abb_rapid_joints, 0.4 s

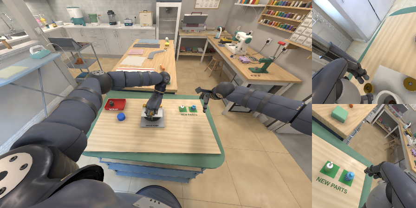R joints 91 24 -104 79 -116 51 -126, 671 -73 167, 0 -1 -100, 97 24 0, 96, tips 15 -12 123, 21 106 124, 4 106 125, -13 107 122, -28 104 102. L joints 86 30 -100 73 110 -108 -147, 499 210 143, 0 -1 -100, 98 -19 0, 28, tips 15 -25 124, 24 -69 125, 6 -68 125, -10 -40 65, -22 -40 59. Torso joints 793. Base. Head 22 46. Camera 125 30 646, 65 26 -72, 38 -93 0
T_ROB_R: MoveAbsJ [91.0,24.4,-104.5,78.8,-116.5,50.6,-126.3], vmax, fine, tool0;
T_ROB_R: g_MoveTo 96.0;
T_ROB_R: Set_thumb [14.9,-12.1,123.1];
T_ROB_R: Set_index [21.1,105.7,124.2];
T_ROB_R: Set_middle [4.0,106.3,125.3];
T_ROB_R: Set_ring [-12.5,106.7,121.6];
T_ROB_R: Set_little [-28.2,104.4,102.2];
T_ROB_L: MoveAbsJ [85.6,29.7,-100.2,72.8,110.3,-108.1,-146.7], vmax, fine, tool0;
T_ROB_L: g_MoveTo 28.0;
T_ROB_L: Set_thumb [15.3,-25.5,124.2];
T_ROB_L: Set_index [24.1,-68.5,125.0];
T_ROB_L: Set_middle [6.4,-68.4,125.0];
T_ROB_L: Set_ring [-10.1,-40.2,65.3];
T_ROB_L: Set_little [-21.9,-40.0,58.5];
Set_torso [793.5];
Set_base [0.0,0.0,0.0];
Set_head [22.1,45.8];

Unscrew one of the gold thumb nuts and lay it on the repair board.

T_ROB_R: MoveAbsJ [90.8,24.3,-104.5,78.7,-116.7,50.4,-126.1], vmax, fine, tool0;
T_ROB_L: MoveAbsJ [87.2,26.8,-105.1,75.7,103.3,-108.7,-161.4], vmax, fine, tool0;
T_ROB_L: g_MoveTo 28.2;
T_ROB_L: Set_thumb [15.5,-25.9,124.2];
T_ROB_L: Set_index [24.1,-68.6,125.0];
T_ROB_L: Set_middle [6.4,-67.7,124.9];
T_ROB_L: Set_ring [-10.1,-40.3,66.1];
T_ROB_L: Set_little [-20.9,-39.0,59.4];
Set_torso [796.0];
